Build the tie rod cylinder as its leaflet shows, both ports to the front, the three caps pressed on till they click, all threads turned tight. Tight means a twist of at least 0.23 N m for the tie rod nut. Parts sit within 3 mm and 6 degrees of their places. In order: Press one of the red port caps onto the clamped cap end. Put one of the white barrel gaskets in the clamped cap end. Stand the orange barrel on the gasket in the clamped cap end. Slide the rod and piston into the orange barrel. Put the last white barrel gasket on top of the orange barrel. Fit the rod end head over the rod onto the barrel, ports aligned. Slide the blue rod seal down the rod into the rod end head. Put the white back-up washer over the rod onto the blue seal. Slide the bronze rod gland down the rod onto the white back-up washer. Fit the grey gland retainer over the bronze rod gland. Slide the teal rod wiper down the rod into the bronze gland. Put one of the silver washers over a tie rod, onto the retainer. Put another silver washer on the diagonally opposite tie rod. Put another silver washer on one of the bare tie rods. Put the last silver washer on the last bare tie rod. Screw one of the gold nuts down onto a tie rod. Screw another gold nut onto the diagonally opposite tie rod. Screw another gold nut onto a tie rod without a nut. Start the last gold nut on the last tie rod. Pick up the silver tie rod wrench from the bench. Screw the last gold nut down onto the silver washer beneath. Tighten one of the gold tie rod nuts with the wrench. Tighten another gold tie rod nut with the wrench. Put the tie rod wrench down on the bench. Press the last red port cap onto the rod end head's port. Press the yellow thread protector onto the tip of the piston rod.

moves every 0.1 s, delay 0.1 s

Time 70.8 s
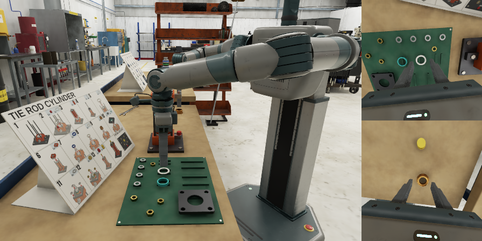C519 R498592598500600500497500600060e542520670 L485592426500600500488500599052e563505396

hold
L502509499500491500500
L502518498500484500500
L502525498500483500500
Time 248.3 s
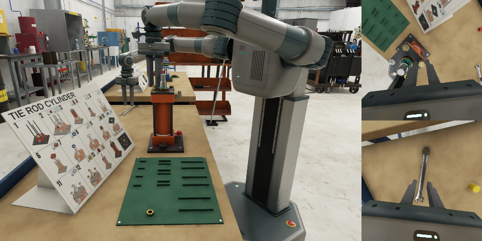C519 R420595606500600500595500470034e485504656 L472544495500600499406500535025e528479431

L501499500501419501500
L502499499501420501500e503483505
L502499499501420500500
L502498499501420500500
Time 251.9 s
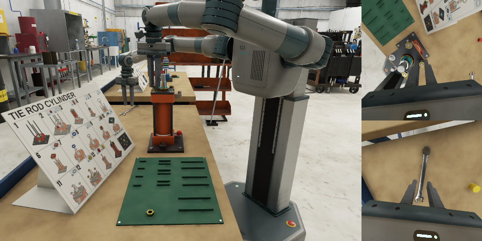C519 R420595606500600500595500470034e485504656 L472544495500600500413500550016e528479431

L501499500500578500500
L501499500500578500500
L501499500500578500500
L501499500500578500500
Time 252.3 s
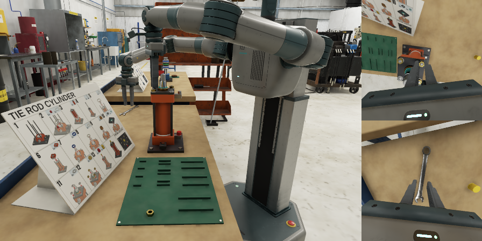C519 R420595606500600500595500470034e485504656 L472544495500600500490500599016e527485430

L501499500500569500500
L501499500499547500500
L501499500499525500500
hold
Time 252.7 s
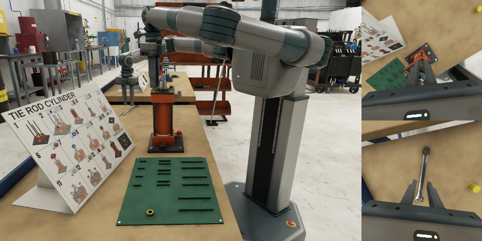C519 R420595606500600500595500470034e485504656 L472544495500600500548500588016e526487430

hold
L501499500500501500500
hold
hold
hold
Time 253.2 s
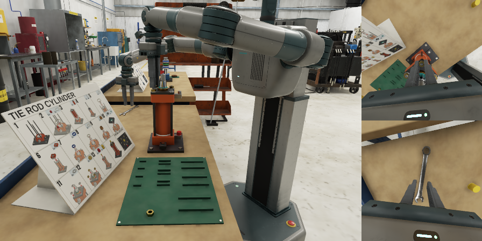C519 R420595606500600500595500470034e485504656 L472544495500600500551500586016e526487430

L501499500500477500510
L501499500500453500509e501491502
L502499500500434500500
L502499500500427501500
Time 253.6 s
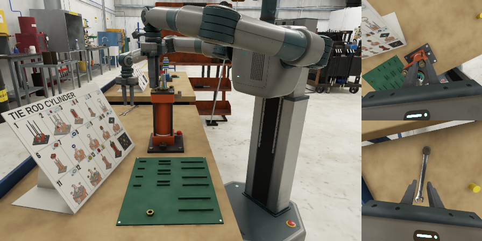C519 R420595606500600500595500470034e485504656 L472544496500600500516500599025e526485430

L502499499500424501500
L502499500500422500500
L502499499501420500500
L501499500501420500500
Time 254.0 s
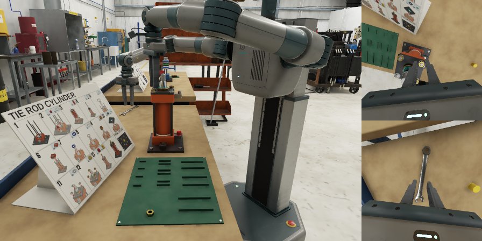C519 R420595606500600500595500470034e485504656 L472544495500600500437500578025e527482431

L502499500500419501500e503486503
L502499500500419500500
L502498500500419500500
L501499500501420500500
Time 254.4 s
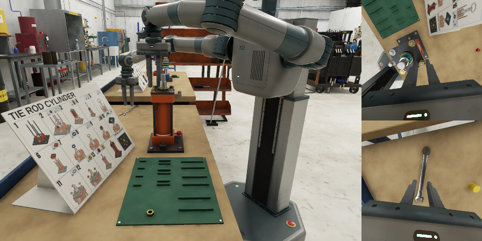C519 R420595606500600500595500470034e485504656 L472544496500600500400500502025e528477431

L501499499500420501500
L501499499500420501500e504481506
L502499499500419501500
L502498500500419501500
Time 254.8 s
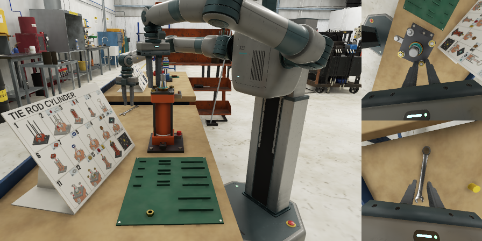C519 R420595606500600500595500470034e485504656 L472544495500600500434500425025e530471432

L502499500500419501500
L501499500501420500500
L501499499501420500500
L501499499501420501500
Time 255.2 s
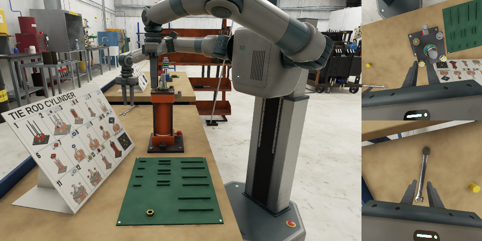C519 R420595606500600500595500470034e485504656 L472544496500600500504500400025e531467434

L502498499500419501500e505476514
L502498500500419500500
L501498500500419500500
L501499500500421500500
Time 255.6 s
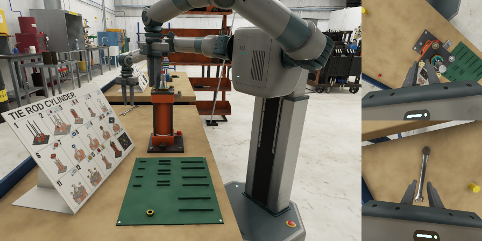C519 R420595606500600500595500470034e485504656 L472544496500600500586500448025e533458438

L501499499500439500500
L502499499500464500475
L502498499500503500500
L501499500500537501500
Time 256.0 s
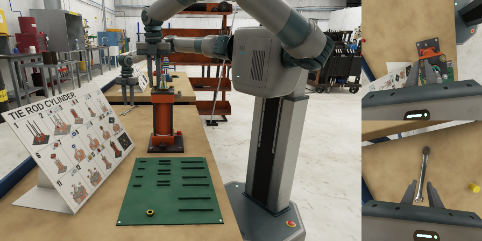C519 R420595606500600500595500470034e485504656 L472544496500600500600500496017e534453441

L501499500500561500500
L501499500500573500500
L501499500500578500500
L501499500500579500500e492524490
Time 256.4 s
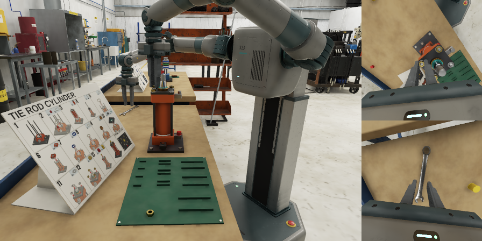C519 R420595606500600500595500470034e485504656 L472544495500600499573500431016e533460437

L501499500500580500500
L501499500500580500500
L501499500500580500500
L501499500500579500500
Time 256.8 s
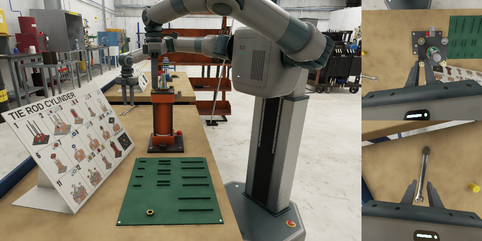C519 R420595606500600500595500470034e485504656 L472544495500600499495499400016e531467434

L501499500500579499500
L501499500500579499500
L501499500500579499500
L501499500500580500500e495518498
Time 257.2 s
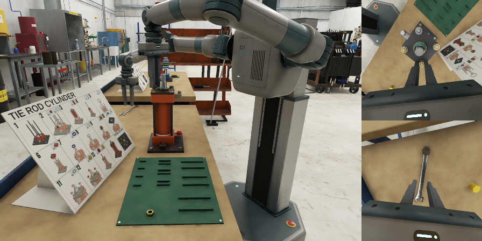C519 R420595606500600500595500470034e485504656 L472544495500600499421500439016e529473432

L501499500500580500500
L501499500500580500500
L501499500500579500500
L501499500500579500500
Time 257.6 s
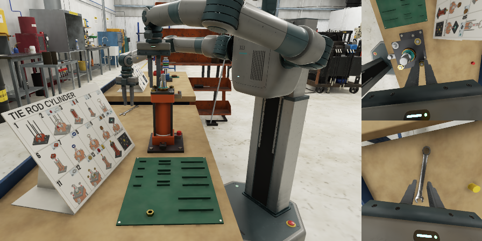C519 R420595606500600500595500470034e485504656 L472544495500600500402500520016e528478431

L501499500500579499500
L501499500500580499500
L501499500500580500500e496511502
L501499500500579500500
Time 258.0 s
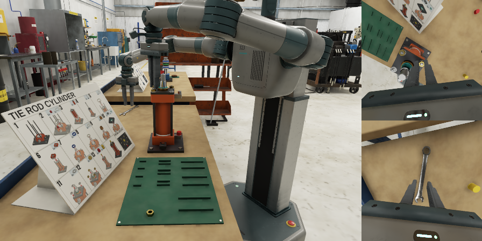C519 R420595606500600500595500470034e485504656 L472544495500600500442500582016e527482430

L501499500500568500500
L501499500500553500500
L501499500500534500500
hold
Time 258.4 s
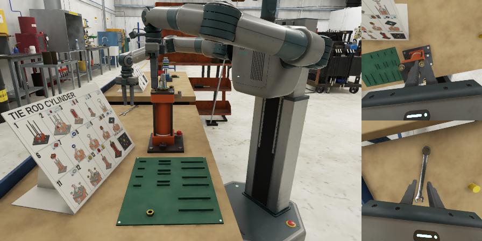C519 R420595606500600500595500470034e485504656 L472544495500600500513500599016e527485430

L501499500500508500500
hold
hold
hold
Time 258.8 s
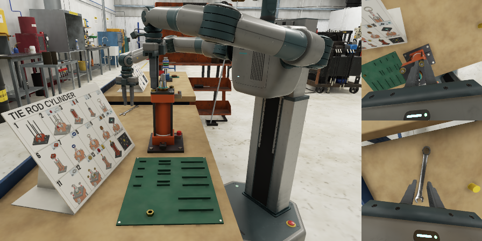C519 R420595606500600500595500470034e485504656 L472544495500600500520500598016e526486430

L501499500500505500500
L501499500500512500500
L501499500500520500500
L501499500500524500500
